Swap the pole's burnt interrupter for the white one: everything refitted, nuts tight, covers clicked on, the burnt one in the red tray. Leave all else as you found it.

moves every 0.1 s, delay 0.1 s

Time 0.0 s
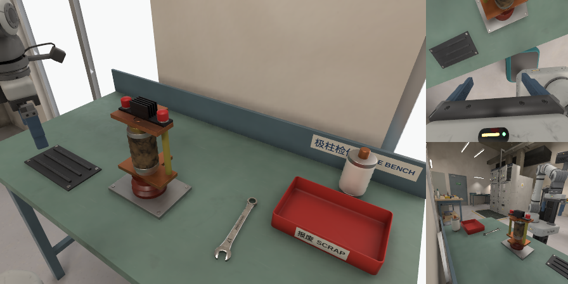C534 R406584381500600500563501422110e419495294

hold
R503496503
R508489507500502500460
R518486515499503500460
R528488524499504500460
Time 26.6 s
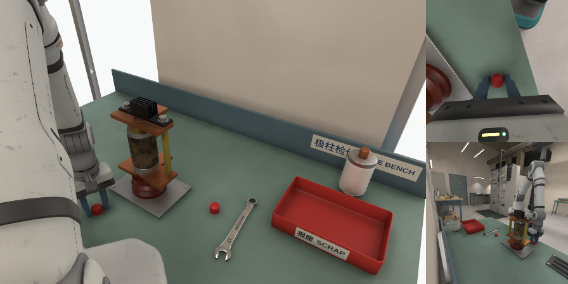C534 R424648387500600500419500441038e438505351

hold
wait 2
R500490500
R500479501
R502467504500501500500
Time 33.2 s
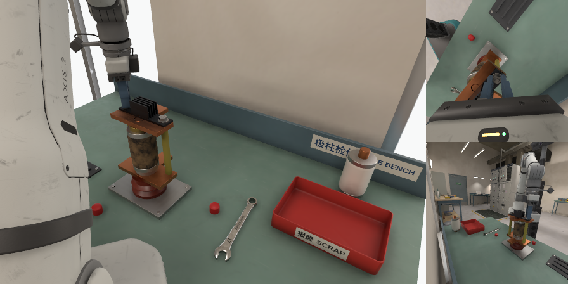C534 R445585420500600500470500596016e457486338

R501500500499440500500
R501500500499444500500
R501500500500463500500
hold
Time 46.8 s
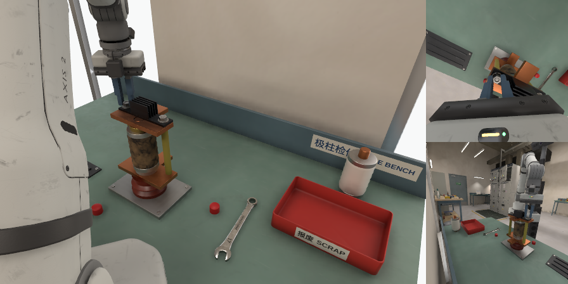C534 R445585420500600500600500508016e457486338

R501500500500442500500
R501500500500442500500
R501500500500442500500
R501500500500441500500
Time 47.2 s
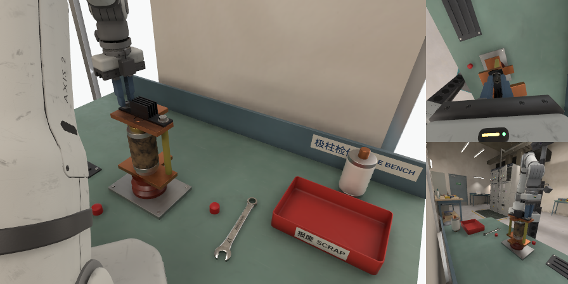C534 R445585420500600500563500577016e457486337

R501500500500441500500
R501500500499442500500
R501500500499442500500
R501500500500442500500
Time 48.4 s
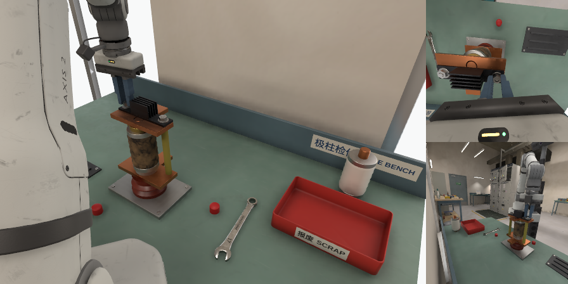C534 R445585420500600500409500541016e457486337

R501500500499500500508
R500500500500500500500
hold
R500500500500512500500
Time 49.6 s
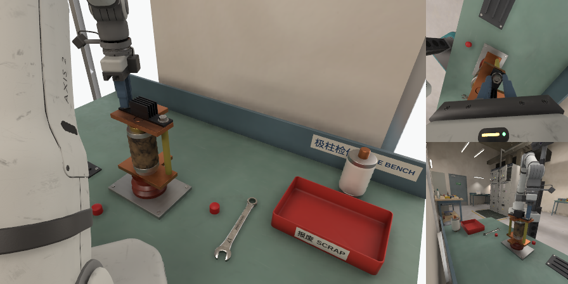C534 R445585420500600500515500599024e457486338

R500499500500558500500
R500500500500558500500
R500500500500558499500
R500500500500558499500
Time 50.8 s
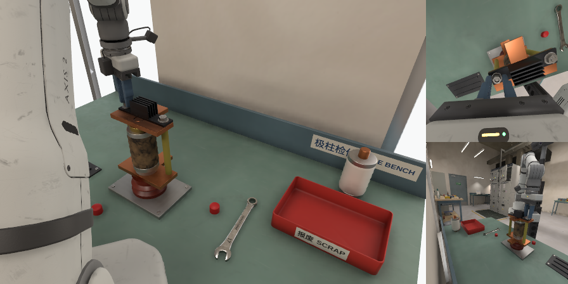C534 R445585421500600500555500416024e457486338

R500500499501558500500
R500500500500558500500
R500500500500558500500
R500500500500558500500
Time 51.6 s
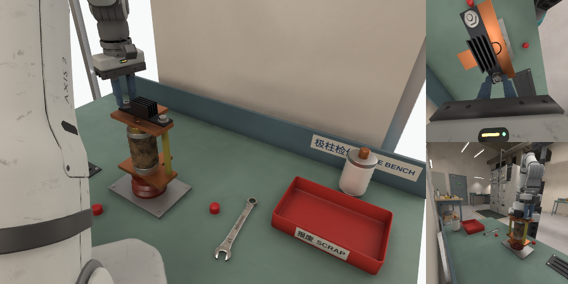C534 R445585420500600500420500440024e458486338

hold
R500500500500500499476
hold
R500500500500500500500
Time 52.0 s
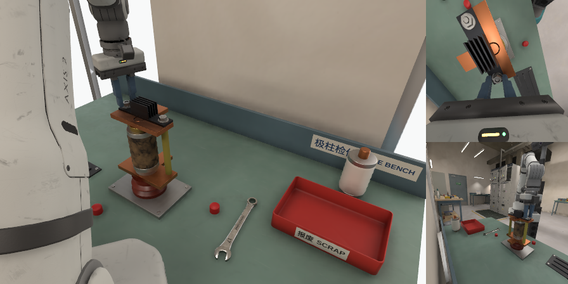C534 R445585420500600500419500442019e457486338

hold
hold
hold
R500499500500488500500
R500499500500467500500
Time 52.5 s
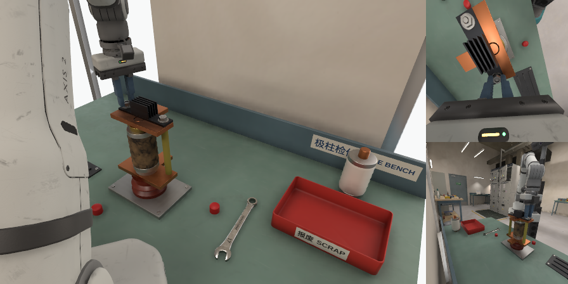C534 R445585420500600500419500442016e457486338

R500499500500449500500
R500499500500443501500
R500499500500442501500
R500499500500442500500
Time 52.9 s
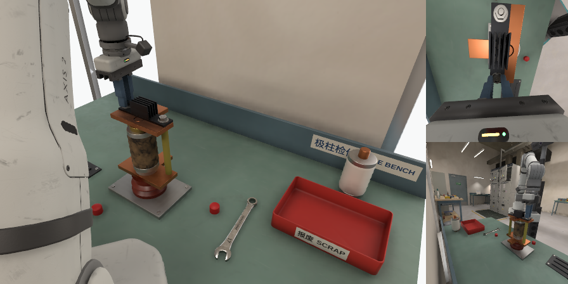C534 R445585420500600500465500406016e457486337

R500499500500442500500
R500499500499442500500
R500499500499442500500
R500499500499442500500
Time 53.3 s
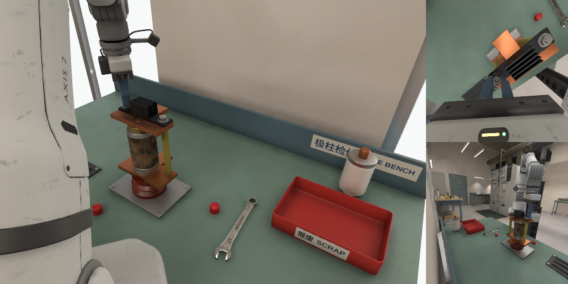C534 R445585420500600500543500410016e457486337

R500499500500442500500
R500499500500442500500
R501499500499442500500
R501499500499442500500
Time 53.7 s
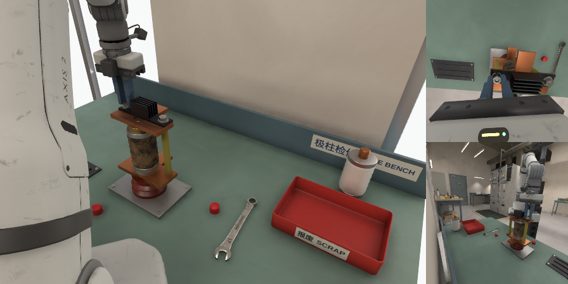C534 R445585420500600500595500469016e457486337

R501499500499442500500
R501499500500442500500
R501499500500442500500
R501499500500442500500
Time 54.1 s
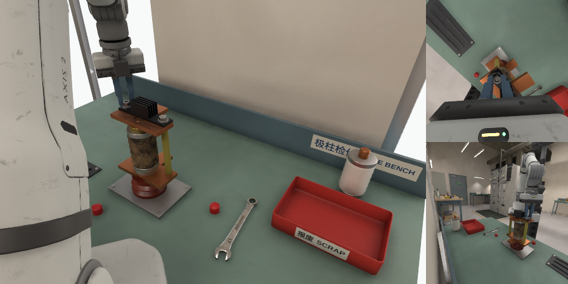C534 R445585420500600500588500547016e457486337

R501499500499442500500
R501499500499442500500
R501499500499442500500
R501499500500442501500
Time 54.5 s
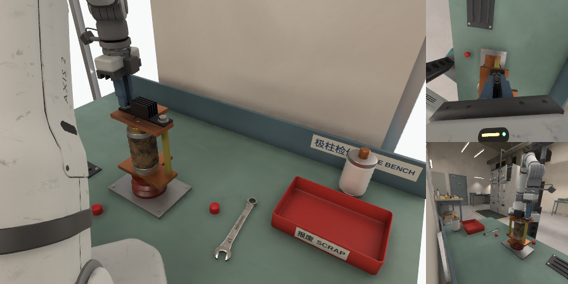C534 R445585420500600500527500596016e457486338

R501499500500442501500
R501499500500442500500
R501499500500442500500
R501499500500442500500
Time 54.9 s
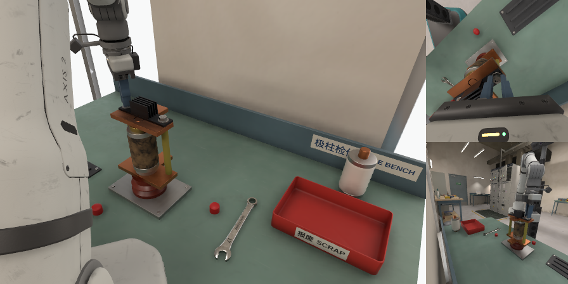C534 R445584420500600500450500586016e457486337

R501500500500454500500
R501500500500475500500
hold
hold
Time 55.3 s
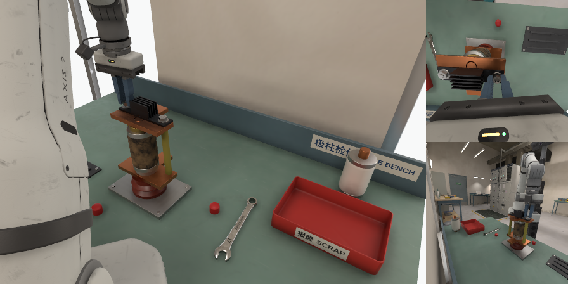C534 R445584420500600500409500541016e457486337

hold
R501500500500501500510
R501500500500501500508
hold
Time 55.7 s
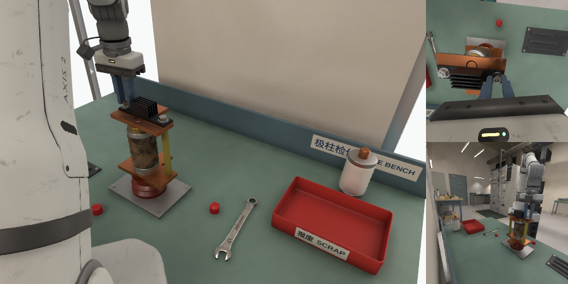C534 R445584420500600500409500541024e457486337

hold
R500500500500512500500
R500500500500533500500
R500500500500550500500
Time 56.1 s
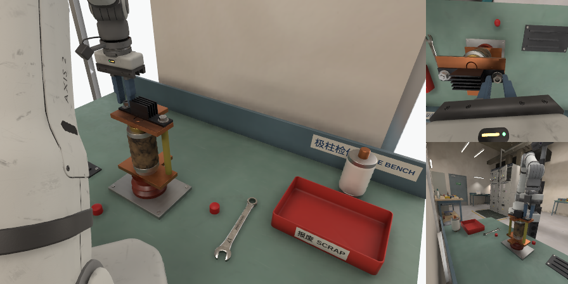C534 R445584420500600500414500551024e458486337

R500499500500557500500
R500499500500558499500
R500500500500558499500
R499500500500558500500
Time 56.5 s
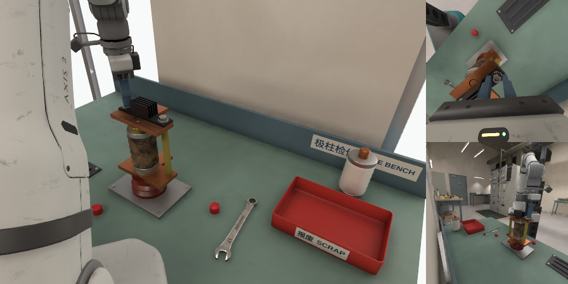C534 R445584420500600500474500597024e458486337

R500500500500558500500
R500500500500558500500
R500500500500558500500
R500500499500558500500
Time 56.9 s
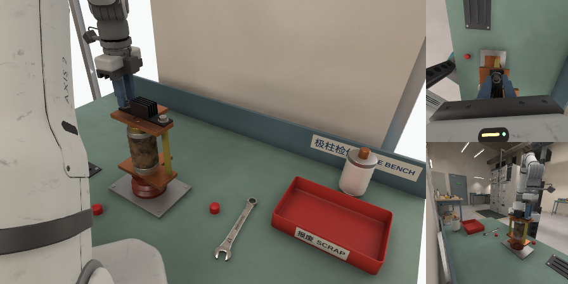C534 R445584421500600500552500586024e457486338

R500500499500558499500
R500500500500558499500
R500500500500558500500
R500499500500558500500
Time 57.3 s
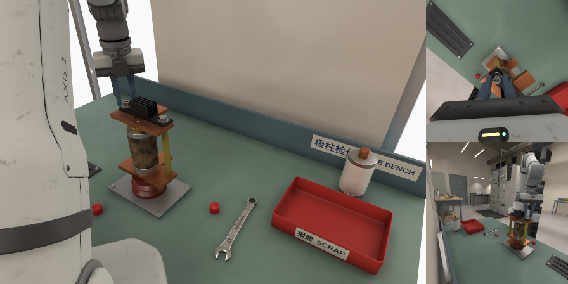C534 R445584420500600500598500522024e457486338

R500499500500558500500
R500500500501558500500
R500500500501558500500
R500500500500558500500
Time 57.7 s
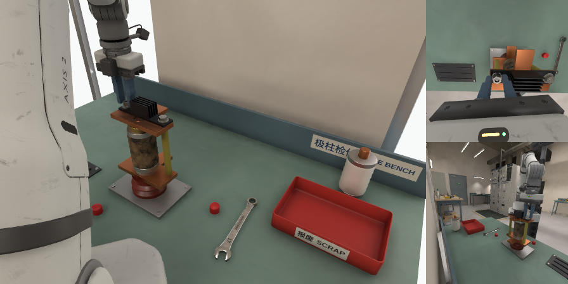C534 R445585420500600500583500445024e457486337

R500499500500558500500
R500500500500558499500
R500500500500558499500
R500500500500558500500
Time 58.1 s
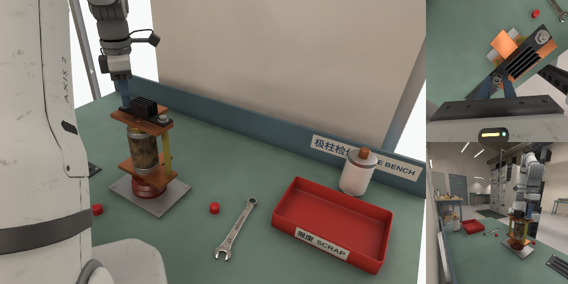C534 R445584420500600500518500402024e457486337

R500500500500558500500
R500499499501558500500
R500500500501558500500
R500500500500546500500
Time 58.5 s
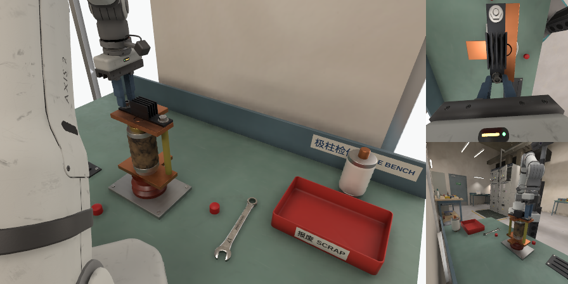C534 R445584420500600500441500419024e457486337

R500500500500525500500
R500500500
hold
R500500500500500500476
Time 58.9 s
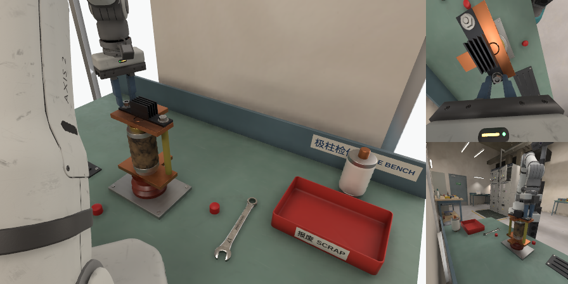C534 R445584420500600500419500442024e457486337

hold
hold
hold
hold
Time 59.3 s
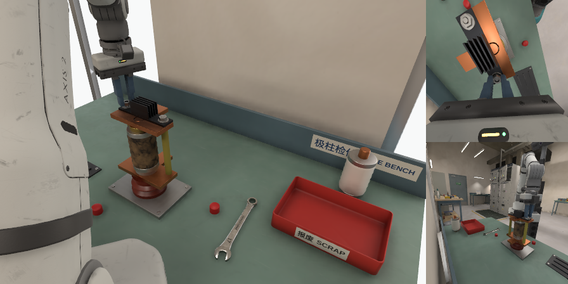C534 R445585420500600500419500442016e457486337

hold
R501499500500487500500
R501499500500466500500
R500499500500449500500
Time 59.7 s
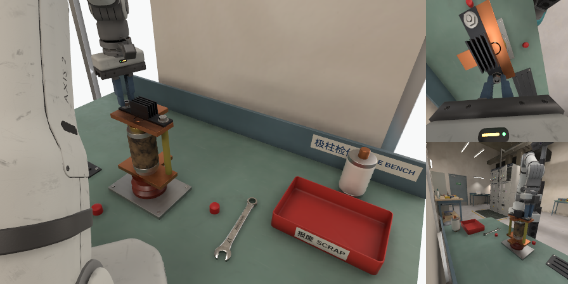C534 R445585420500600500426500433016e457486337

R500499500500443500500
R500499500500442500500
R500499500500442500500
R500499500499442500500
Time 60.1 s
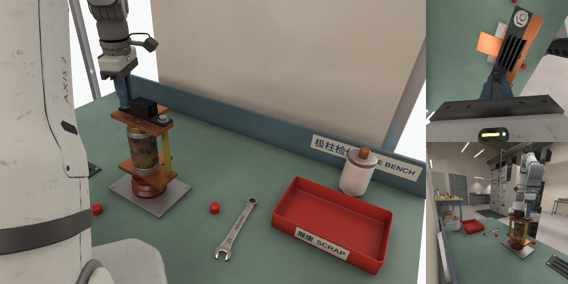C534 R445584420500600500495500400016e457486337

R500499500499442500500
R500499500500442500500
R500499500500442500500
R500499500499442500500
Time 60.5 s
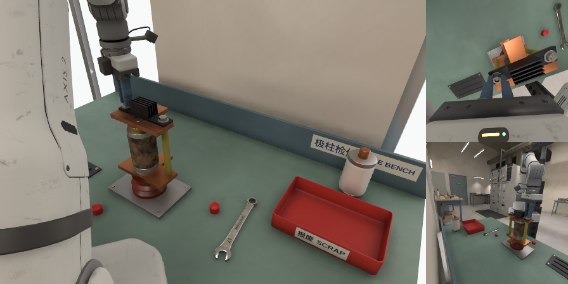C534 R445584420500600500568500427016e457486337

R500499500499442500500
R501499500499442500500
R501499500500442500500
R501499500500442500500
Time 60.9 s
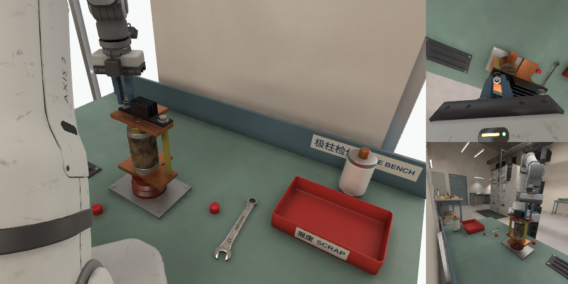C534 R445584420500600500600500499016e457486337

R501499500500442500500
R501499500499442500500
R501499500499442500500
R501499500500442500500
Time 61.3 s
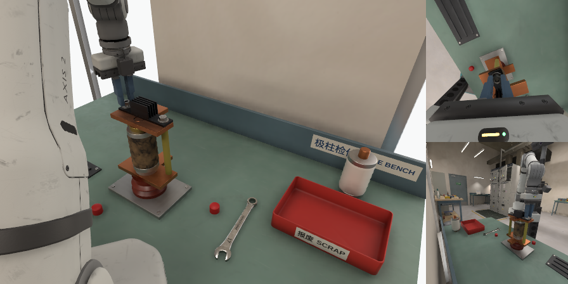C534 R445584420500600500570500571016e457486337

R501499500500442500500
R501499500500442500500
R501499500500442500500
R501499500500442500500
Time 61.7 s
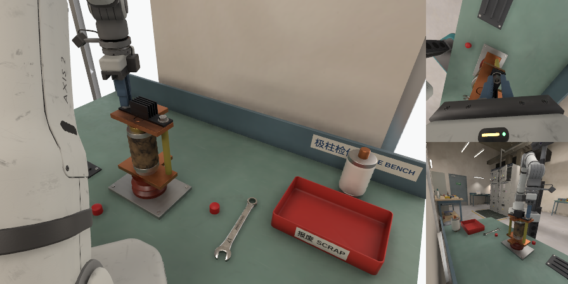C534 R445584420500600500497500600016e457486337

R501499500499442500500
R501499500499442500500
R501499500500442500500
R501499500500454500500
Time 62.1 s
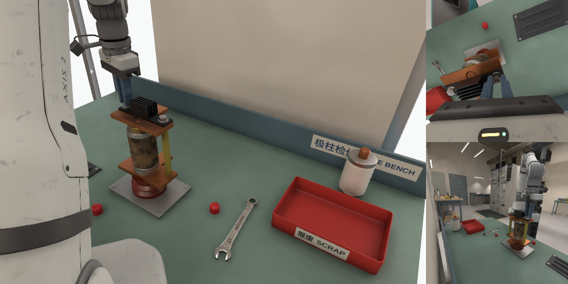C534 R445584420500600500426500567016e457486337

R501499500500475500500
hold
hold
hold
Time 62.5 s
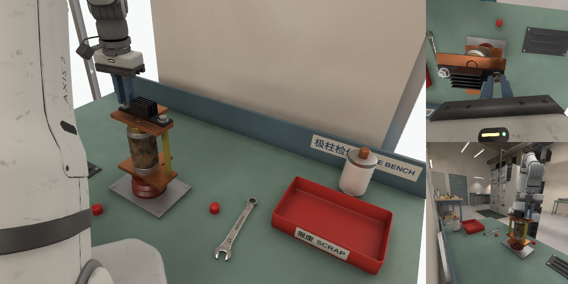C534 R445584420500600500409500540016e457486337

R501500500500501500510
R501500500500501500508
hold
hold
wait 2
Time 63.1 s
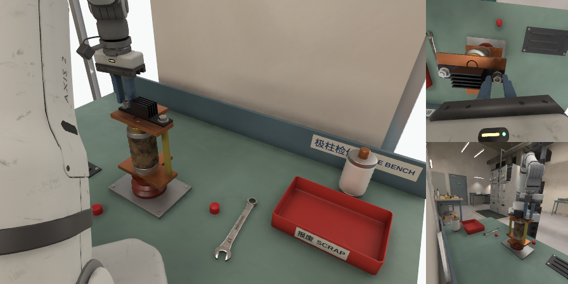C534 R445584420500600500409500541024e457486337

R500500500500512500500
R500499500500533500500
R500499500500550500500
R500500500500557500500
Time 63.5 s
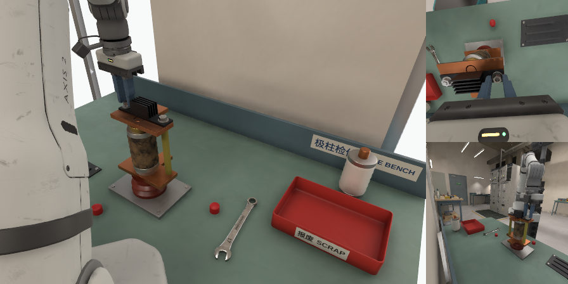C534 R445584420500600500424500565024e457486337

R500500500500558500500
R500500500500558500500
R500500500500558500500
R500500500500558499500
